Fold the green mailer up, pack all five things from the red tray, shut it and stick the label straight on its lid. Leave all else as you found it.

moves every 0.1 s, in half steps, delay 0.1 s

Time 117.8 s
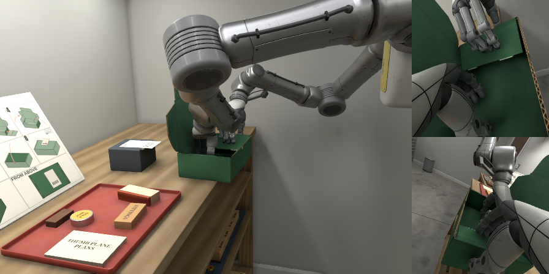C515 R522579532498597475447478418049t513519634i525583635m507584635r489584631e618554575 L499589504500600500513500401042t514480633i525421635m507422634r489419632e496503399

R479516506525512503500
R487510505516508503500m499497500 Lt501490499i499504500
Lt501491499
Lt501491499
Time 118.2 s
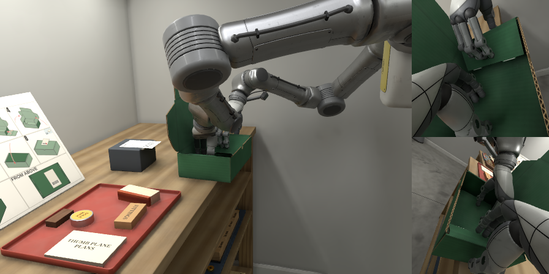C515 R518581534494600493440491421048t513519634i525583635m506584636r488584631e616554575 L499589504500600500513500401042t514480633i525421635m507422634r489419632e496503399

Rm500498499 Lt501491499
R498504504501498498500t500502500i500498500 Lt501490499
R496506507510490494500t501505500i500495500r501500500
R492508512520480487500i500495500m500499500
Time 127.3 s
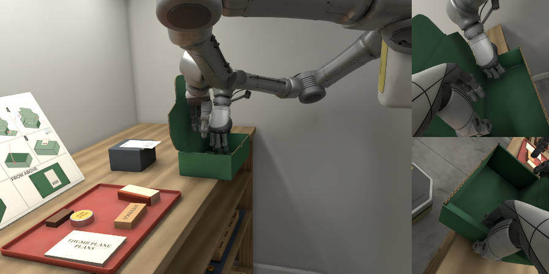C515 R515588546510596526467528410004t518547633i525567633m507569633r488569631e599541577 L497562500500600501507501400042t514479634i525420636m507420635r489419632e496478393

R484502577502496501500t504529485
R486502573503496499500t504529485
R490502566503496499500t504529485
R491502554t504529485
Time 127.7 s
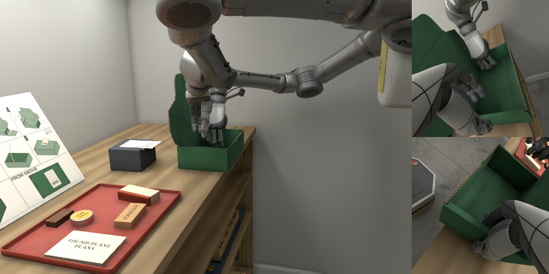C515 R511588561509596526470527409004t518548633i525568633m507569633r489568631e597536580 L497562500500600500507500400042t514479634i525420636m507420635r489419632e496478393

R494502539502498501500t504529485
R497502523t504529485
R500502509t504529485
Rt504529485
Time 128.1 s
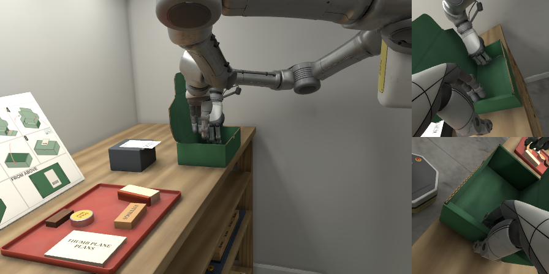C515 R509588570508596526472527408004t518548633i525568633m507569633r489568631e596533581 L497562500500600500507500400042t514479634i525420636m507420635r489419632e496478393

Rt504529485
Rt504529485
Rt504529485
Rt504529485 L501498498
Rt504529486m499496499 L502498496
Rt504529486
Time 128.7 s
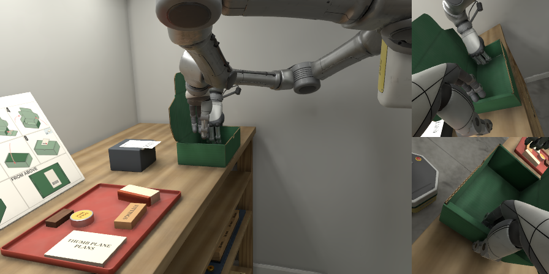C515 R509588571508596527472528408004t518548633i525568633m507569633r489568631e596533581 L497562500500600500507500400042t514479634i525420636m507420635r489419632e496477393

Rt504529485
Rt504529485
Rt504528485
R503502499500500500500t502516493i499492498m500498499r500498499
R504500497497500501500t500502500i500499500m500499500r500499500
R504498495496498500500t500499500i500501500m500501500r500501500
R504494497495498502500
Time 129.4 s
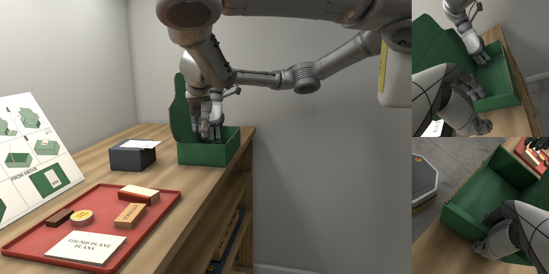C515 R509588570508596526472527408006t518546634i525568634m506569633r489568631e596533581 L497562500500600500507500400042t514479634i525420636m507420635r489419632e496477392

R503480499491500505500t500500499i500501500m500502500r500502500
R504458500487500505500i500501500m500502500r500502500
R504434502482500505500t500497499i500504500m500505500r500505500
R505414504479500507500t498488500i500511501m500509501r500508500
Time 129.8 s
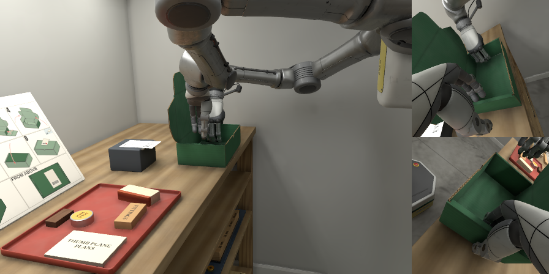C515 R509584570505598519472520406009t518545634i525570634m506571633r489570631e597532582 L497562500500600500507500400042t514479634i525420636m507420635r489419632e496477392

R507420512477500506500t497481501i500515502m500513502r500510500
R515450529479500506500t497480501i500513501m500512502r500508500
R517488533485500504500i500506500m500507501
R513516520m500502500r499500500
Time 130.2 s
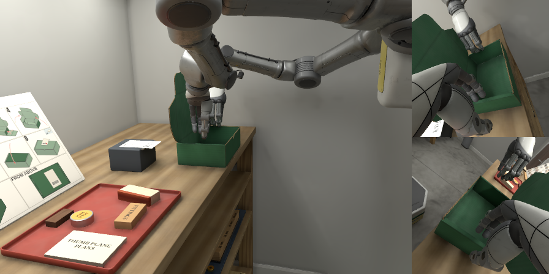C515 R511570573500600504472504404041t515527634i525585635m506584635r489581631e600528587 L497562500500600500507500400042t514479634i525420636m507420635r489419632e496477392

R505528504i500499500m500499500
R502530496i500498500m500498500r500499500
R503532499
R504530502m501498501
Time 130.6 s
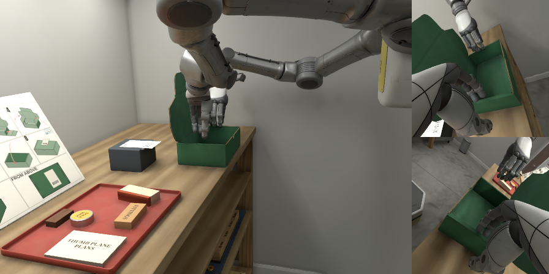C515 R512572575498600500472499404048t514521634i525586635m506586635r489579630e601529587 L497561500500600501507501400042t514479634i525420636m507420635r489419632e496477392

R505528504r500502502
hold
Ri500499501r500503504
Ri500498501m499500500
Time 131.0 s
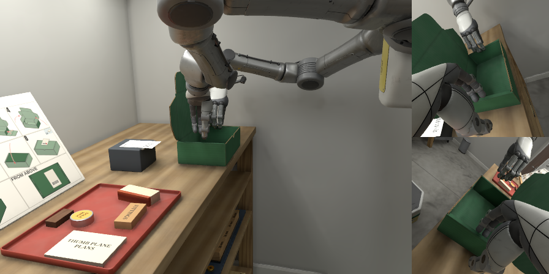C515 R511573575496600499472498404047t514521634i525585635m507584636r489577627e602530586 L497562499500600501507501400042t514479634i525420636m507420635r489419632e496477393

Ri500497500m499500499r499505505
Rr499506505
Ri500498500m500499500r499508505
R504520502t501503500i500499500m500496500r500504504
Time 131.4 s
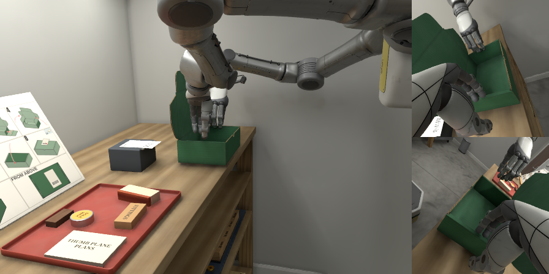C515 R511573575496600500472498404046t514521634i525583635m506584635r489575628e602530586 L497562499500600501507501400042t514479634i525420636m507420635r489419632e496477393

R503510499m500495500r500502503
R503494499i500499500m500498500
R504478500t500505499i500496499r500502502
R508460502496506494500t500506498i500495499m500499499r500501501
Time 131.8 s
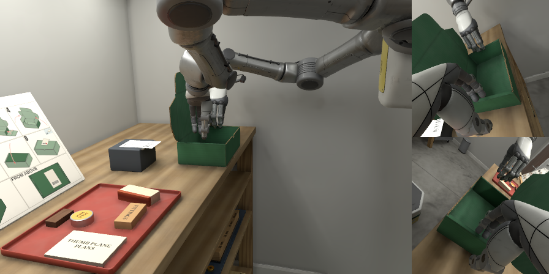C515 R511572574498600500472499404041t514524634i525582636m506581636r489576630e601530586 L497562500500600500507500400042t514479634i525420636m507420635r489419632e496477393

R515448505487514494500t500507498i500494499m500497499r500501500
R525456512478524491500t500506499
R534470521469534487500t499495502i500500501m500498501 L504498497
R537482525464540487500t499498501i500500501m500500501
